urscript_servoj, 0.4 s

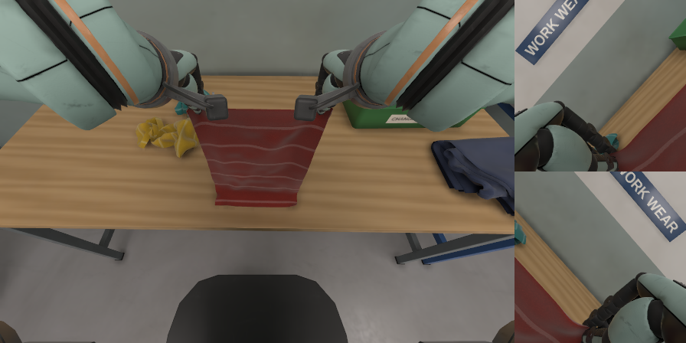R joints 101 61 -54 140 114 -132 143, 412 -104 328, 26 0 -96, 96 1 26, 0, tips 12 32 105, 18 41 105, 4 40 105. L joints 102 60 -55 140 114 -133 144, 412 97 327, 26 0 -97, -97 1 -26, 0, tips 12 -34 105, 18 -43 106, 2 -40 104. Torso joints 222. Base. Head 0 48. Camera 148 0 532, 55 0 -84, 0 -100 0
servoj([1.7666, 1.0647, -0.9392, 2.4513, 1.9882, -2.3062, 2.5013]) # right
rq_move(255) # right
set_thumb([0.012, 0.032, 0.105]) # right
set_index([0.018, 0.041, 0.105]) # right
set_middle([0.004, 0.040, 0.105]) # right
servoj([1.7818, 1.0390, -0.9551, 2.4355, 1.9948, -2.3141, 2.5149]) # left
rq_move(255) # left
set_thumb([0.012, -0.034, 0.105]) # left
set_index([0.018, -0.043, 0.106]) # left
set_middle([0.002, -0.040, 0.104]) # left
set_torso([0.222])
set_base([0.000, 0.000, 0.0000])
set_head([-0.0007, 0.8391])

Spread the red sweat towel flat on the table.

servoj([1.5818, 1.0136, -0.9254, 2.4067, 1.7421, -2.2716, 2.3744]) # right
set_thumb([0.016, 0.060, 0.090]) # right
set_index([0.015, 0.022, 0.094]) # right
set_middle([0.004, 0.031, 0.100]) # right
servoj([1.5795, 0.9805, -0.9205, 2.3915, 1.7543, -2.2997, 2.3928]) # left
set_thumb([0.016, -0.063, 0.090]) # left
set_index([0.016, -0.024, 0.096]) # left
set_middle([0.004, -0.034, 0.101]) # left
set_torso([0.223])
set_head([-0.0019, 0.8389])
